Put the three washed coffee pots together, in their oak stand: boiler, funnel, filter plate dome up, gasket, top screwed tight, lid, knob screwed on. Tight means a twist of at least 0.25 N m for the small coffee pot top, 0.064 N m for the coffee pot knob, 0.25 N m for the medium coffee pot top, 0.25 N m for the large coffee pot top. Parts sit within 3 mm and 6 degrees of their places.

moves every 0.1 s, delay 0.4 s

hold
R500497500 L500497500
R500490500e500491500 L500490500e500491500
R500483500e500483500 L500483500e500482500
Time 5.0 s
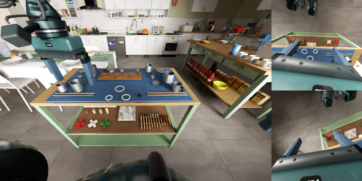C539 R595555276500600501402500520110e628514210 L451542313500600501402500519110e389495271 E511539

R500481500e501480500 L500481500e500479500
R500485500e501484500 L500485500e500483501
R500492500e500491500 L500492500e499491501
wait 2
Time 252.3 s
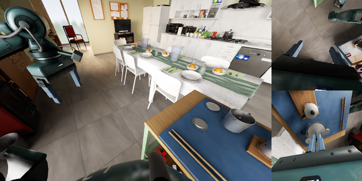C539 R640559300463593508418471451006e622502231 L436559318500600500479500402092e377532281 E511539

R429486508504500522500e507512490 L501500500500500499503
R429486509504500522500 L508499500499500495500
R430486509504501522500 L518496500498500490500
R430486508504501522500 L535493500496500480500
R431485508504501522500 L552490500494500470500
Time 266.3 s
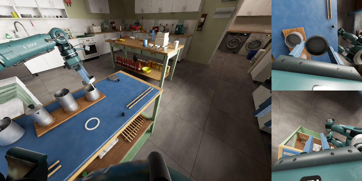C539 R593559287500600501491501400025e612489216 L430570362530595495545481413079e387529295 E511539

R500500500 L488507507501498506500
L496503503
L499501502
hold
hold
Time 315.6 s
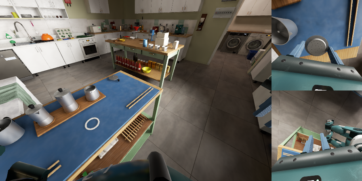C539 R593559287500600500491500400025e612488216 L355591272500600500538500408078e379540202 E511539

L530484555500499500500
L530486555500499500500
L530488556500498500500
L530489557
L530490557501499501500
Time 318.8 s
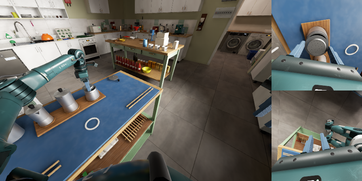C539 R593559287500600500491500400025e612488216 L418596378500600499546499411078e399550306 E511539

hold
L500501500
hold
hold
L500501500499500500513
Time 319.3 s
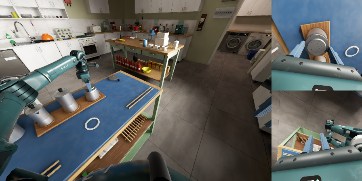C539 R593559287500600500491500400025e612488216 L419598379500600499546500411078e400551307 E511539

hold
hold
hold
L500496500
L500489500
L501483497
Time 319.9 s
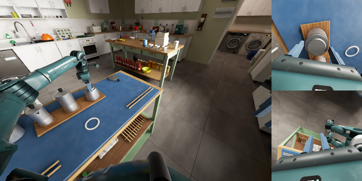C539 R593559287500600500491500400025e612488216 L419598379500600499546499411088e400551307 E511539

L503479491501499500500
L506482480500499500460
L510490466500499500460
L513498454500498500460
L515501446500498500460
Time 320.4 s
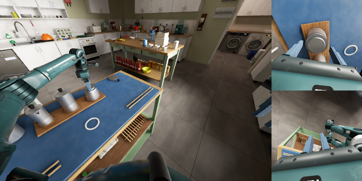C539 R593559287500600500491500400025e612488216 L420593378500600499546499411091e398549306 E511539

L515508448499498499460
L514517455499498499463
L512530461
L511542462499499500500
L510543465
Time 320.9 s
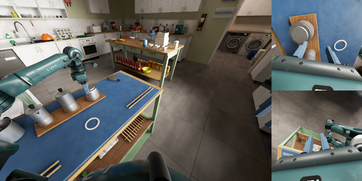C539 R593559287500600500491500400025e612488216 L426590356499600500549501413055e385549293 E511539

L509537471500499499500
L507527479
L504517487
L501508494
hold
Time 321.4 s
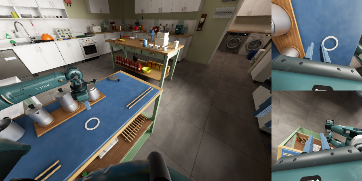C539 R593559287500600500491500400025e612488216 L431606338499600500551500414023e379552284 E511539

hold
hold
hold
hold
hold
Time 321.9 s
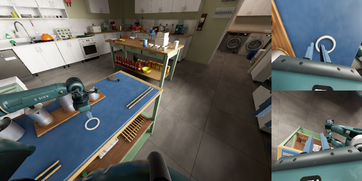C539 R593559287500600500491500400025e612488216 L433614331500600500551500414023e377553281 E511539

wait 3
L500504500
L500509499
L500514499
L500515499
L500511499
L500507499
L500504500
hold
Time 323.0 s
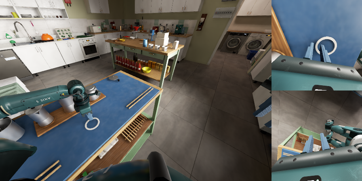C539 R593559287500600500491500400025e612488216 L433619331500600500551500414023e377555281 E511539

L499501500500500500478
hold
L500501500
hold
hold
hold
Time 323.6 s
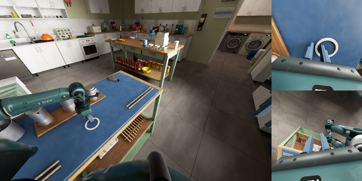C539 R593559287500600500491500400025e612488216 L433621331500600500551500414022e377555281 E511539

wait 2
L500493500
L499485502499499500500
L494472511500495500500
L488464520500492501500e501489505
L482458531500488501500
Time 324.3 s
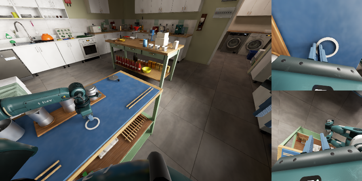C539 R593559287500600500491500400025e612488216 L433621331500600500552500414008e377555281 E511539

L478457538500485500500
L475461544500482500500
L473467548500480500500
L472476549500480501500
L472484548501481501500
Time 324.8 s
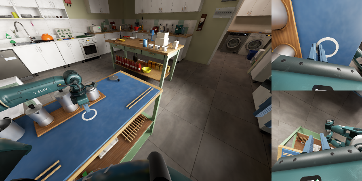C539 R593559287500600500491500400025e612488216 L428606339500600500561500421008e378551284 E511539

L475494543501483501500
L480502536501486501500
L487507523501491501500
L492508512501495501500
hold
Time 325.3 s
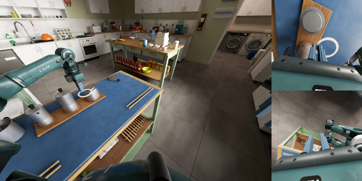C539 R593559287500600500491500400025e612488216 L413589366501600499586498449008e389549298 E511539

L499502502
L500501501500500501500
hold
hold
hold
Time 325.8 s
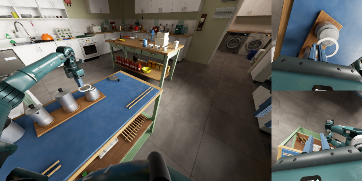C539 R593559287500600500491500400025e612488216 L408592374501600499591499460008e393549302 E511539

L502500504
L504501509501500502500
L506501514502500504500
L507501517503500505500
L506501514503500505500
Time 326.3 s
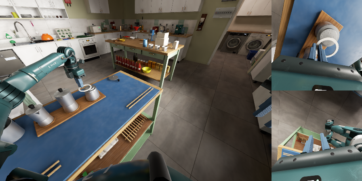C539 R593559287500600500491500400025e612488216 L408592375500600499592500460008e393549302 E511539

L503502509502500504500
L501504504
L500506501
L500507500
L500507500
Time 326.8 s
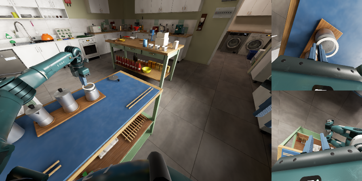C539 R593559287500600500491500400025e612488216 L411592381493600503591508460008e399548307 E511539

hold
L500502500
L500500500
hold
L500500500500500500510
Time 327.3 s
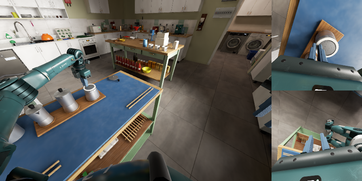C539 R593559287500600500491500400025e612488216 L411596382492600503591509460008e400550307 E511539

L500500500500500500509
hold
hold
L500499500
L499493499
L497485497501499500500
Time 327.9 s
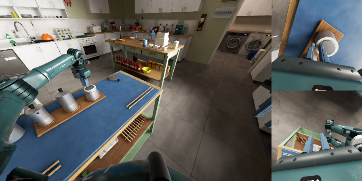C539 R593559287500600500491500400025e612488216 L411596382492600504591509460017e400550307 E511539

L490476489501495500500
L482469479500491499540
L472465469500487498540
L466465462501483498540
L463470459500481498540
L462477458500481498540
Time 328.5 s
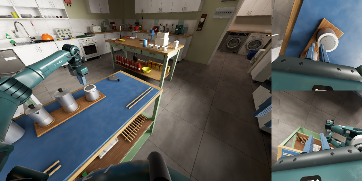C539 R593559287500600500491500400025e612488216 L407586377492600504594508466018e395547304 E511539

L459487455500481498540
L457496452500480498540
L457501451499479498540
L457503450499478498538
L457506451500478498500
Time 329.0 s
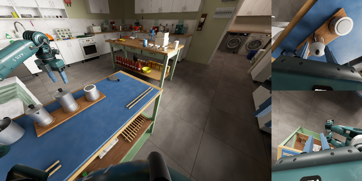C539 R593559287500600500491500400025e612488216 L390573358495600503600506495059e381543289 E511539

L457509452500479498500
L456511451499479499500e492495450
L458513452499480499500
L462519456500481498500
L467526462499484499500
